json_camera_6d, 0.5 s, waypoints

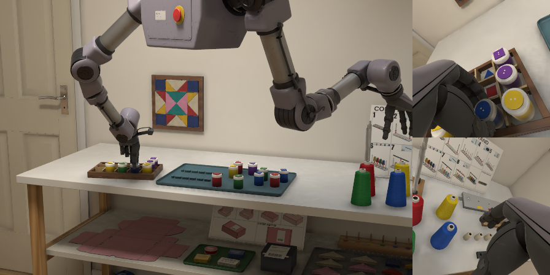R 588 -12 1788, 0 98 20, 79 -12 60, 96, tips 15 -12 123, 26 105 124, 5 106 125, -16 106 122, -40 102 103. L -281 105 2270, 0 98 20, 11 20 -97, 31, tips 15 -22 124, 22 -69 126, 5 -67 125, -12 -43 56, -28 -40 51. Base. Camera 610, 0 -98 -20
{"right": {"position": [0.588, -0.012, 1.788], "rotation": [-0.610, -0.158, 0.776, 0.792, -0.124, 0.598], "gripper": 0.096, "thumb": [0.015, -0.012, 0.123], "index": [0.026, 0.105, 0.124], "middle": [0.005, 0.106, 0.125], "ring": [-0.016, 0.106, 0.122], "little": [-0.040, 0.102, 0.103]}, "left": {"position": [-0.281, 0.105, 2.270], "rotation": [0.994, -0.025, 0.107, 0.110, 0.197, -0.974], "gripper": 0.031, "thumb": [0.015, -0.022, 0.124], "index": [0.022, -0.069, 0.126], "middle": [0.005, -0.067, 0.125], "ring": [-0.012, -0.043, 0.056], "little": [-0.028, -0.040, 0.051]}, "base": [0.000, 0.000, 0.000]}

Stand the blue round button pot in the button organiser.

{"right": {"position": [0.588, -0.012, 1.787], "rotation": [-0.610, -0.158, 0.776, 0.792, -0.124, 0.598], "gripper": 0.096, "thumb": [0.015, -0.012, 0.123], "index": [0.026, 0.105, 0.124], "middle": [0.005, 0.106, 0.125], "ring": [-0.016, 0.106, 0.122], "little": [-0.040, 0.102, 0.103]}, "left": {"position": [-0.281, 0.105, 2.270], "rotation": [0.994, -0.025, 0.108, 0.111, 0.198, -0.974], "gripper": 0.032, "thumb": [0.014, -0.022, 0.124], "index": [0.022, -0.070, 0.125], "middle": [0.005, -0.068, 0.126], "ring": [-0.012, -0.043, 0.056], "little": [-0.027, -0.040, 0.051]}, "base": [0.000, 0.000, 0.000]}
